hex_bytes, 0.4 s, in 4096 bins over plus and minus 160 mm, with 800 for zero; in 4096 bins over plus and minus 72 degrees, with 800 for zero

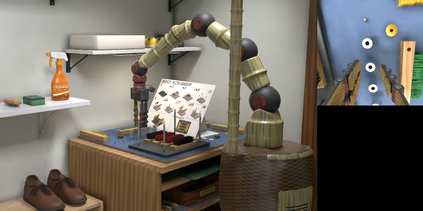R -93 450 2138, 0 100 1, -67 0 74, 40. Base. Camera 541, 0 17 99, 100 -1 0

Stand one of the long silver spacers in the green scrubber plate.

804808972800800800B1B800800800
